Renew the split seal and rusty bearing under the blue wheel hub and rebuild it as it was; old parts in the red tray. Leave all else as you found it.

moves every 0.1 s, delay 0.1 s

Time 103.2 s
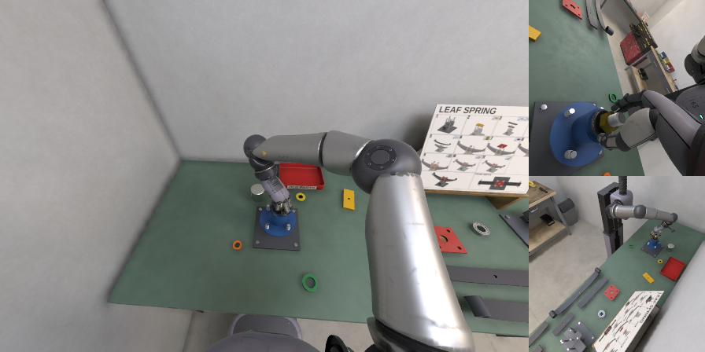C549 R512620325500600501544501410043t512511604i520566605m505567605r491534555e548550298 E504549

R500499499500572500500e540510496
R500499499500571500500e552514491
R500499498499571500500e560519486
R500499499499571500500
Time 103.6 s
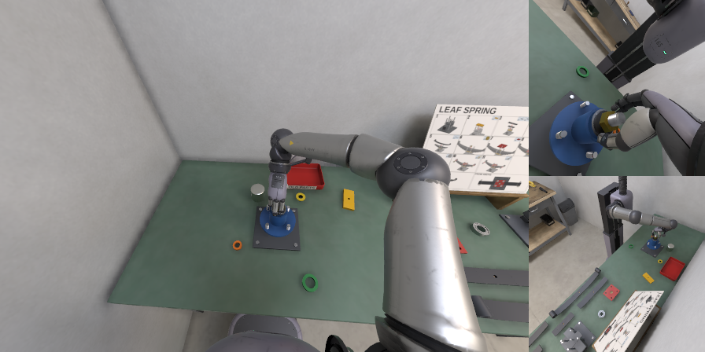C549 R512620325500600501463501407043t512511604i520566605m505567605r491534555e564554295 E504549

R500499499499572500500e557507473
R499498499500571500500
R498498498500563501500t500509500i500492500m500492500
R498498499500551501500t500512500i500489500m500488500
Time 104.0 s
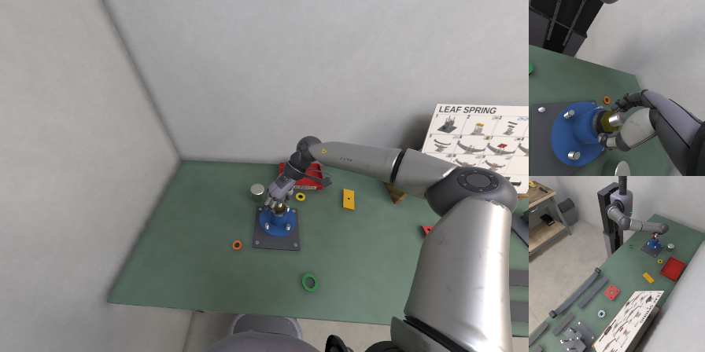C549 R512620325501600500407501462040t512513604i520565605m505566605r491534555e581554286 E504549

R498499499500534501500t500506500i500494500m500494500
R498499500500518501500t501506499m500499499
Rt502514496i499495498m500496497r500500498
Rt503524492i499490497m500490496
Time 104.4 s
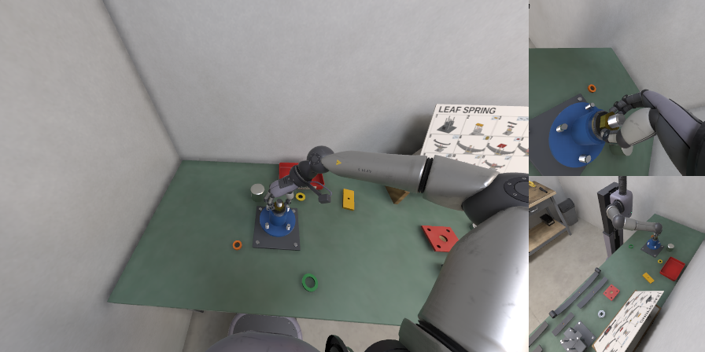C549 R512620325500600500400500491027t512520604i520559605m505560605r491534555e585551282 E504549

Rt503524492i499490497m500489496r500500498
Rt503525492i499487497m499486496r500500498
Rr500500498
Rt503525491r500500498
R499499499500499500500t503524492m500488496r500500498
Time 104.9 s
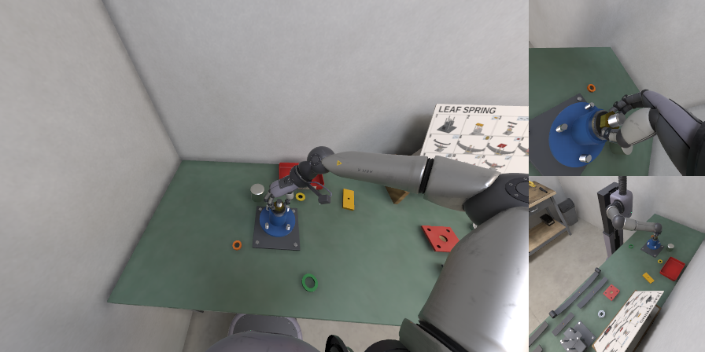C549 R512620325500600500400500491024t512521604i520558605m505559605r491534552e585551282 E504549

R499499499500490500500t503522493i498489497m500489496r500500498
R499499500500478499500t502521493i499490497m500490496r500501498
R499500499500459499500t502519494r500501498
R499500499500443499500i499491498m499491497r500501498
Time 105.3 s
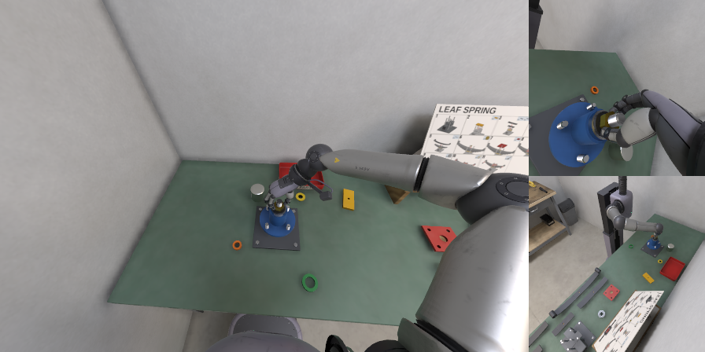C549 R512620325500600500403500477025t513521604i520558605m505559605r491535549e584552283 E504549

R499499499500432500500t501518495r500501498
R499499499500427500500
R499499499500426500500t501517495m500492497r500501499
R499499499499426500500
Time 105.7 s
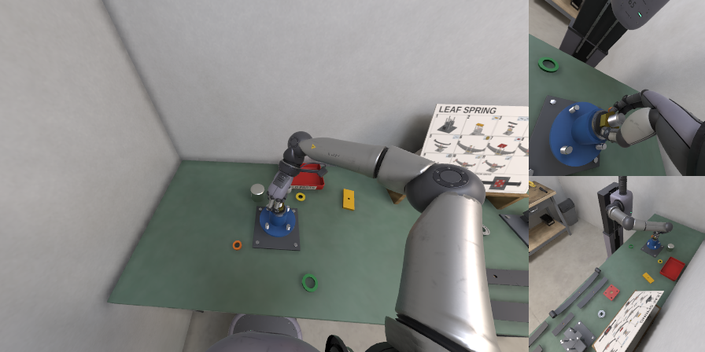C549 R512620325500600501455501411025t513521604i519559605m505559605r491536547e568558295 E504549

R499500499499426499500t500517495
R499499499500425499500
R498499499500425500500e460480504
R499499499500425500500e463466497
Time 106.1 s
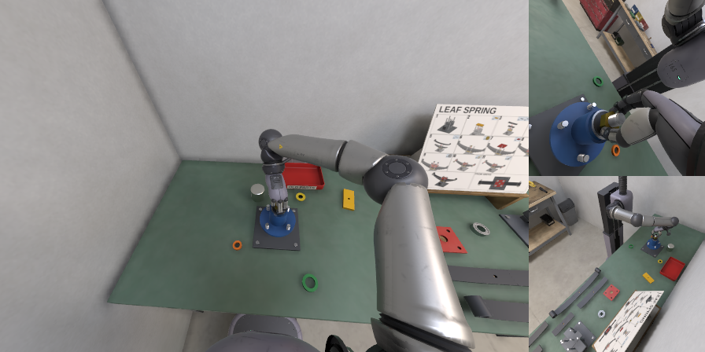C549 R512620325500600501539501408025t513521604i519558605m505559605r491536547e553557299 E504549

R499499499500426499500
R499499499500426499500e485468490
R500499499500426499500
R500500499500425500500
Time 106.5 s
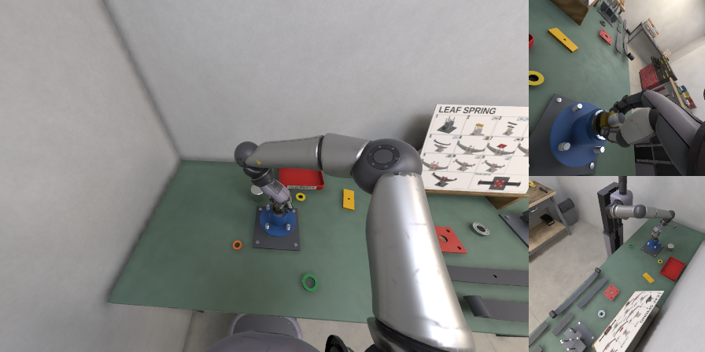C549 R512620325500600501595500469025t513521604i519559605m505559605r491536547e547546297 E504549

R500500499500425500500
R500499499500426500500
R500499499499426500500
R499500500500426499500
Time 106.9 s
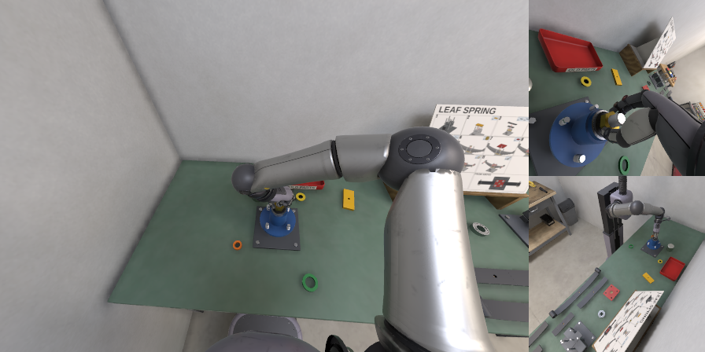C549 R512620325499600500586500552025t513521604i519558605m505559605r491536547e555540292 E504549

R499500500500426499500t499516495i500492498m500492498
R499499499500426500500
R499499499500427500500
R499498499500431500500
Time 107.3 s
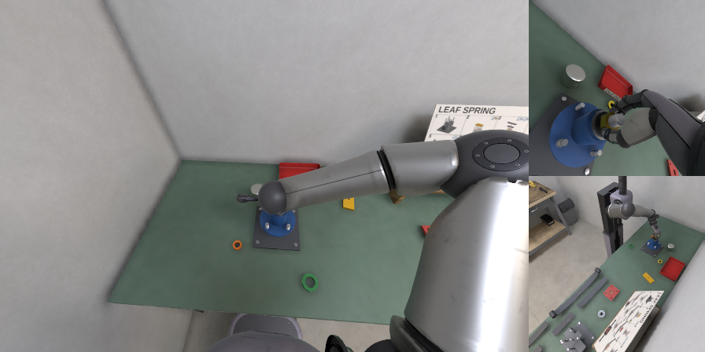C549 R512620325500600500517500599025t511521604i520558605m505559605r491536547e571538284 E504549

R499490499501444500500e542506472
R499481499501459500500e529500475
R499473500501477500500e517493479
R499470500500489500500t503516496e508489483
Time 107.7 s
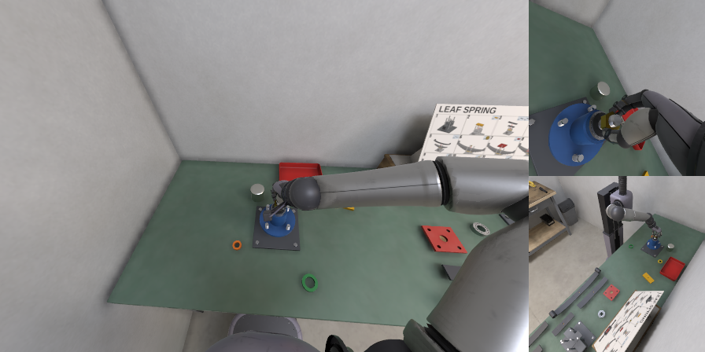C549 R512615325500600500464500593025t511521604i520558605m505559605r491536547e583538276 E504549

R499478500
hold
R499495500
hold
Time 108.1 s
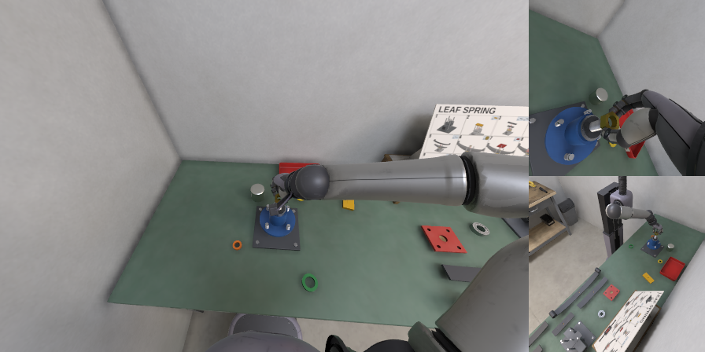C549 R512609325500600500461500592025t512521604i520558605m505559605r491536547e584536273 E504549

hold
hold
hold
R499496498500510500500
R498492495500522500500
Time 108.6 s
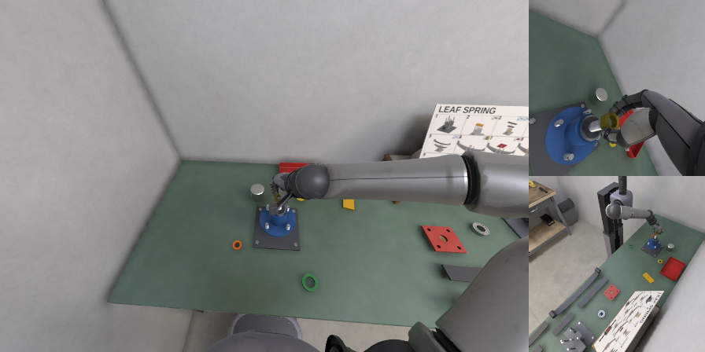C549 R512609325500600500461500592025t512521604i520558605m505559605r491536547e584536273 E504549

R495490485500540500500
R493491474500555499500
R491493465500566499500
R491494461501571499500
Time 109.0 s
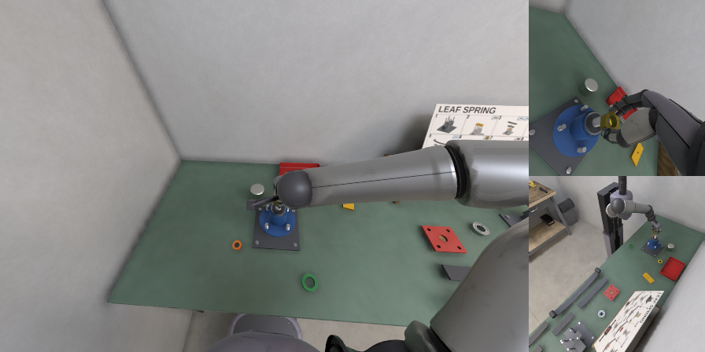C549 R510606318500600499516501599025t512521604i520558605m505559605r491536547e571527275 E504549

R491495459501573499500
R492497459501573499500
R492501458500573499500
R491508458500572500500t503517495
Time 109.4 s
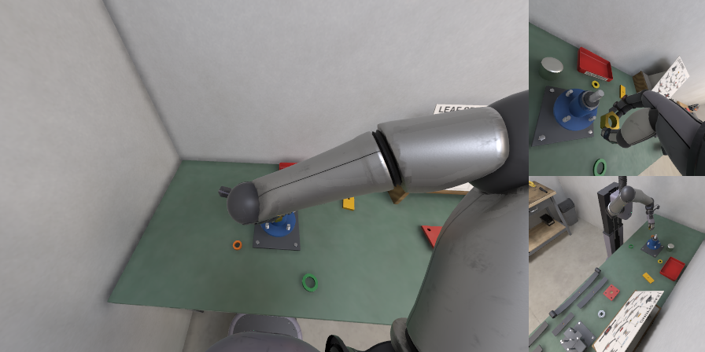C549 R508605305500600501584500554025t512521604i520558605m505559605r491536547e550521278 E504549

R491522459500571500500
R491538462499567500500
R493557472499550500500
R496572484499531500500
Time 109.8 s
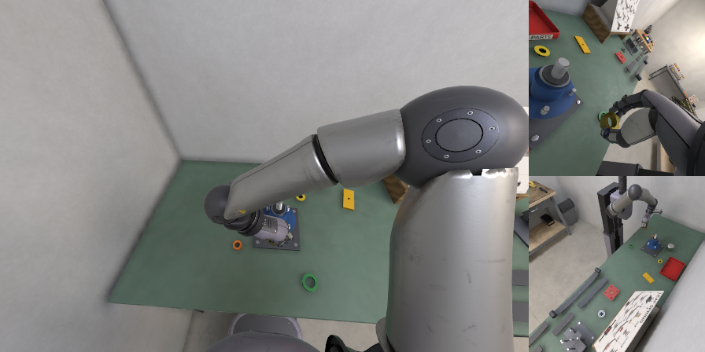C549 R506616293500600500598500481025t513521604i520558605m505559605r491536547e538527284 E504549

R498581493500514500500
R499583497
R499576498e475552524
R500565499e485551521
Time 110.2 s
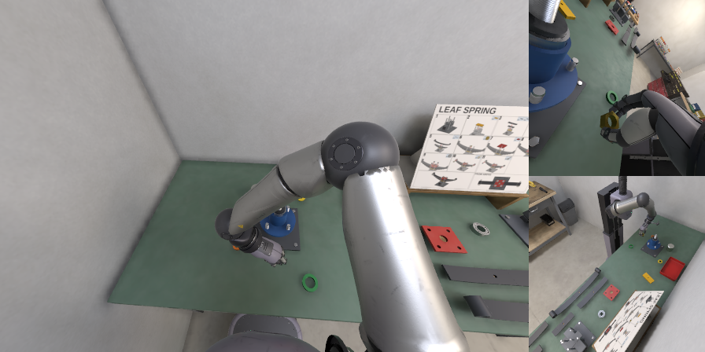C549 R505643291501600500595499469025t513521604i520558605m505559605r491536547e528543294 E504549

R500548499e496544517
R500533499t501513497i499494498m500494498e504535513
R500518499t500504499i500498499m500498499e506522508
Rt500499500i500501500m500501500
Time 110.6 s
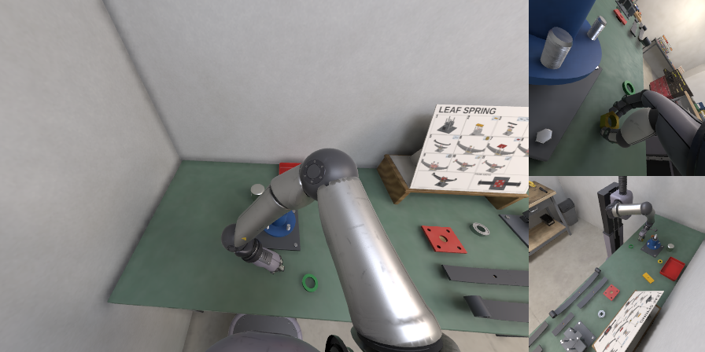C549 R505657291500600500595500469026t513521604i520559605m505559605r491536547e527556299 E504549

Rt500498500i500502500m500502500
Rt500497500i500503500m500503500
Rt500496500i500504500m500504500
Rt500493500i500507500m500506500r500499504
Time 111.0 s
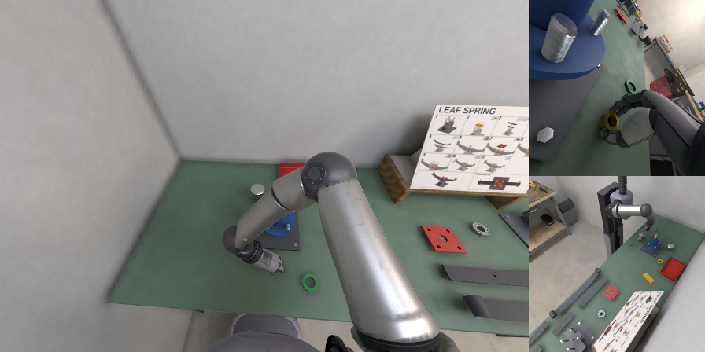C549 R505658291500600500595500469031t513518604i520561605m505562605r491536547e528557299 E504549

hold
Rr500499504
Rr500499504
Rr500499504
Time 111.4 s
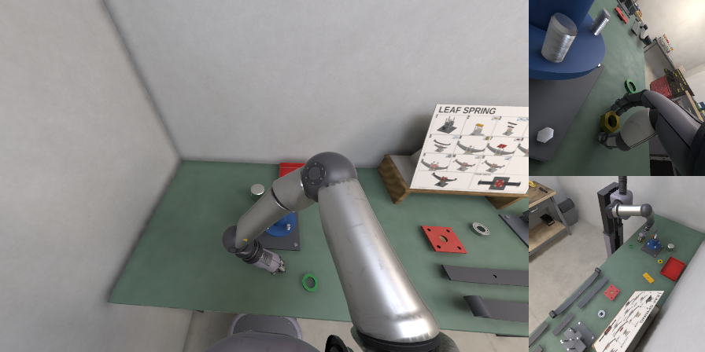C549 R505658291500600500595500469042t513512604i520567605m506567605r491535551e527557299 E504549

hold
Rr500499502
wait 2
R500488500
R500475500t500496500i500504500m500504500
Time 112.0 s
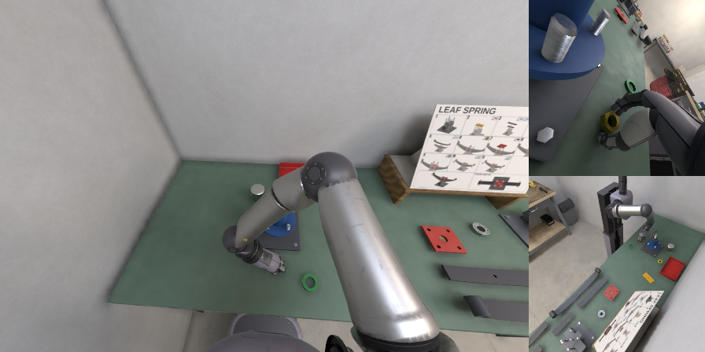C549 R505658291500600500595500469043t513512604i520567605m506567605r491534555e528556299 E504549

R500455500t500487500i500512500m500513500
R500440500t500486500i500514500m500514500
R501427507
R503422516t500495500
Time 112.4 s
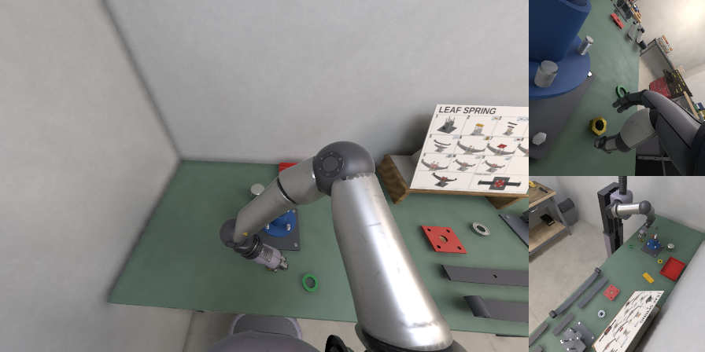C549 R505643291500600500595500469067t512500604i520579605m506579606r491534555e534544296 E504549

R506424531
R509430545
R511440558
R513450566
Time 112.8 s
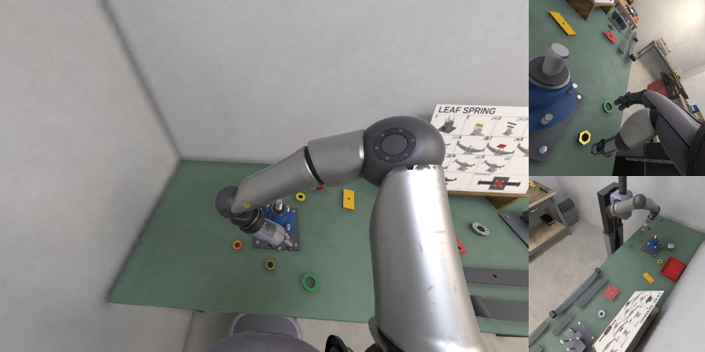C549 R507621300500600501595500470072t512497604i520582605m506582605r491534555e542535291 E504549

R513465565
R512480556
R507500536
R503515518
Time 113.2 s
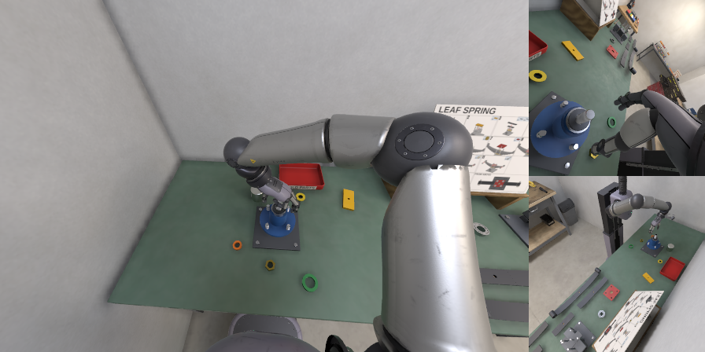C549 R511607322500600500595500469072t512497604i520582605m506582605r491534555e545536291 E504549

R500524505
R500527501
R499528499
R500528499
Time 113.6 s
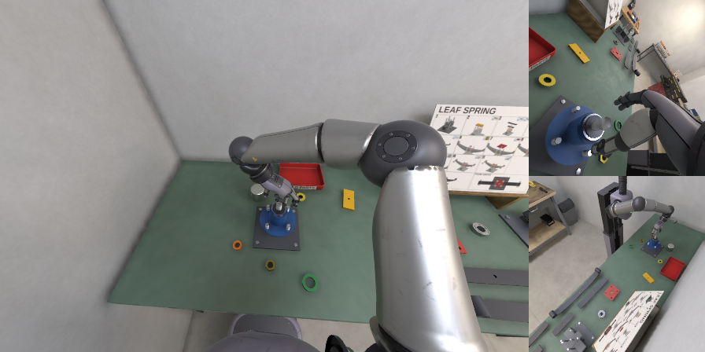C549 R512613325500600500595500469072t512497604i520582605m506582605r491534555e544539293 E504549

R499529499
R499528499
R499526499
R500522499
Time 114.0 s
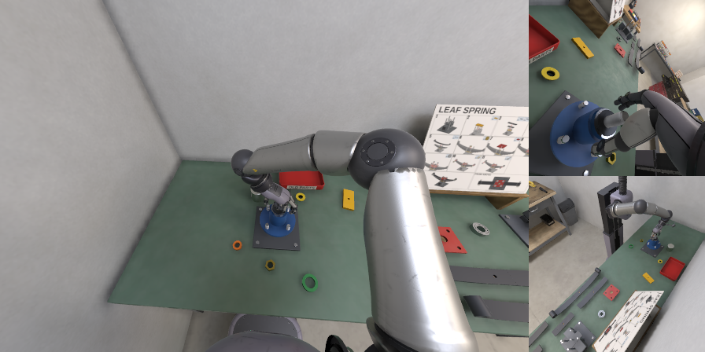C549 R512624325500600500595500469072t512497604i520582605m506582605r491534555e542545296 E504549

R500515499
hold
hold
hold
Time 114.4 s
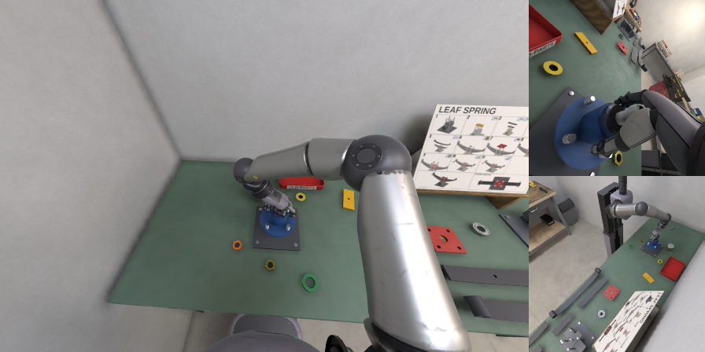C549 R512629325500600500595500469072t512497604i520582605m506582605r491534555e541547297 E504549

hold
R499499500t500505500i500494500m500495500
hold
Rt500505500i500494500m500495500
Rt500505500i500494500m500495500
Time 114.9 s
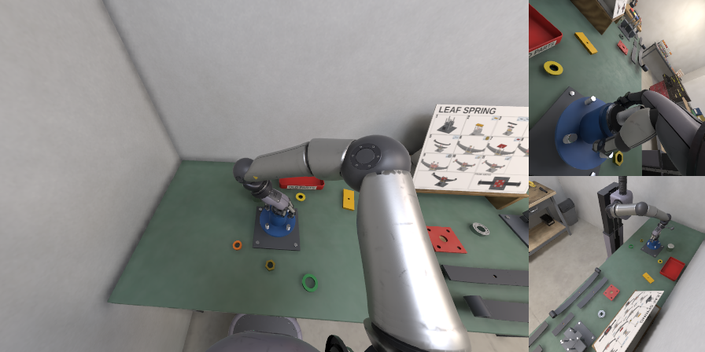C549 R512629325500600500595500469063t513501604i520577605m506578605r491534555e541547297 E504549

Rt500505500i500494500m500495500
Rt500505500i500494500m500495500
Rt500505500i499500500m500495500
Rt500499500m500495500
Rt500501500i499498500m500499500
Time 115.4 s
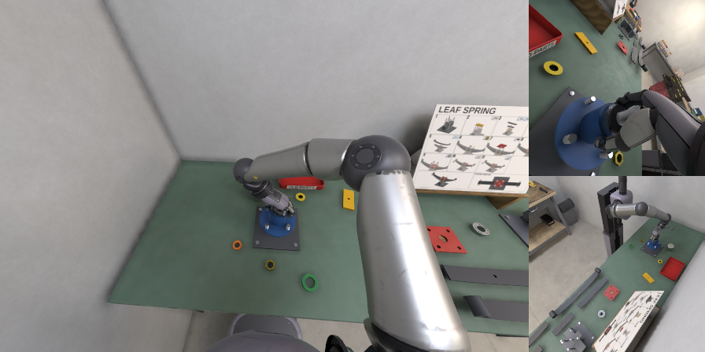C549 R512629325500600500595500469054t513506604i520574605m505572605r491534555e541547297 E504549

Rt501521498i499487500m500491498r500500499
Rt503541490i499478498m499481495r500500497
Rt505552479i498471494m499474491
Rt505550480
Rt505550479i498469493m499473491r500500498
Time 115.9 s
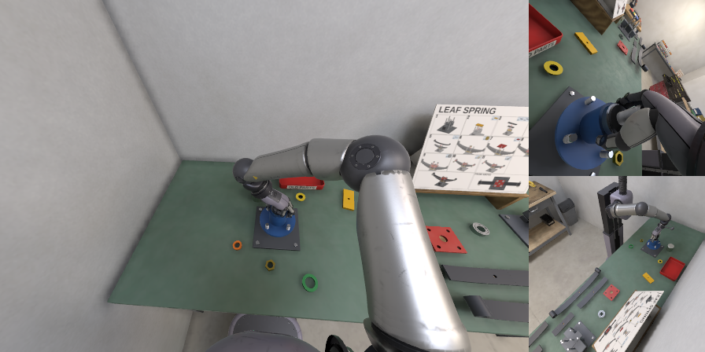C549 R512629325500600500595500469049t513509604i520572605m505571605r491534553e541547297 E504549

Rr500500498
Rr500500498
Rr500500498
hold
Rr500501498
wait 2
Rr500501499
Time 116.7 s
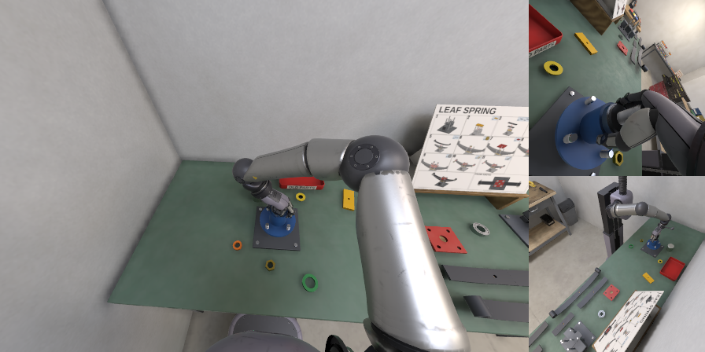C549 R512629325501600500595499469049t513509605i520572605m504570605r491535548e541547297 E504549

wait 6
R500498499
hold
hold
R500492499
R500486499
R500479499t504550478m500473491r500501499
R500471498t506550478i498470494
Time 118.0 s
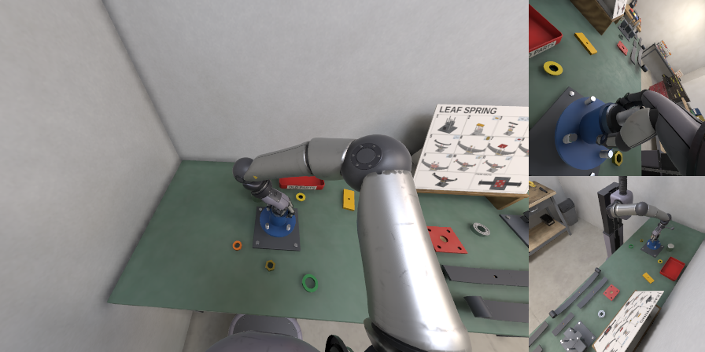C549 R512628325500600500595500469050t512509605i520572605m504571605r491536548e542546296 E504549

R500462497
R500449497
R499442498
R499439499
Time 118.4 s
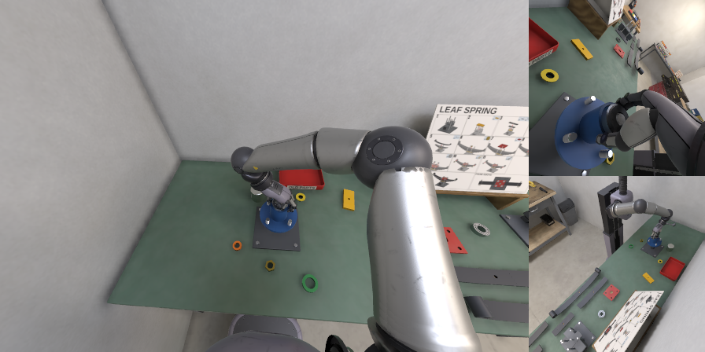C549 R512615325500600500595500469049t513510605i520573606m505571606r491536547e544539292 E504549

R499440498e500474483
R499443498e495471480
R499451498e493475482
R499461498e495482487
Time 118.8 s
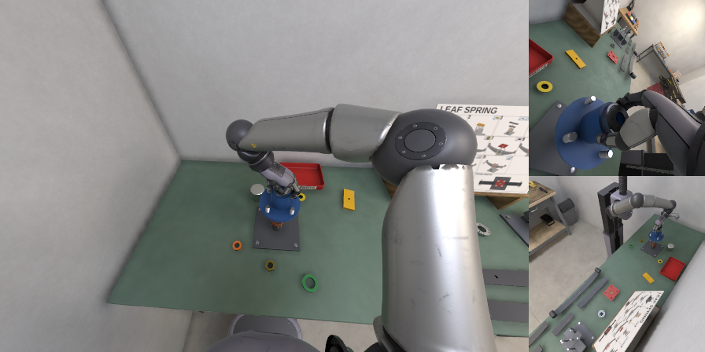C549 R512598325500600500595500469049t514510605i520573606m505571606r491536547e543530287 E504549

R499475498e497491493
Re498496497
hold
hold
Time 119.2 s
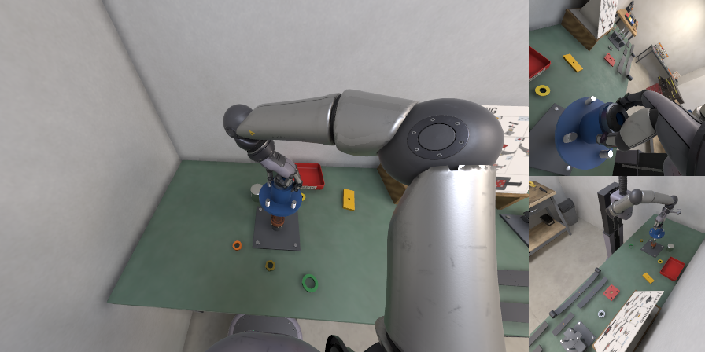C549 R512593325500600500595500469049t514510605i520573606m505571606r491536547e543528285 E504549

R499494497
hold
hold
hold
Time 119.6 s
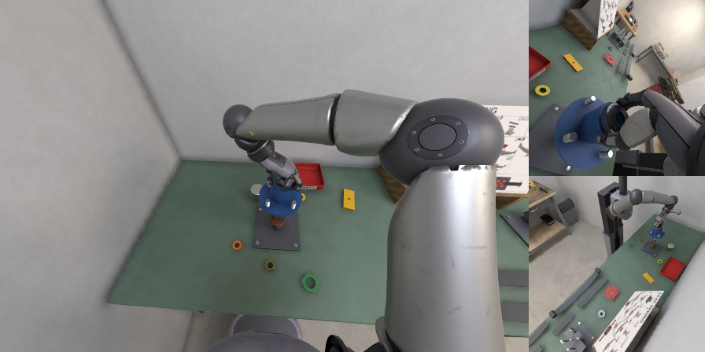C549 R512593325500600500595500469049t514510605i520573606m505571606r491536547e543528285 E504549

hold
R503489498e498493495
R509484497e499488490
R526483496e512485486
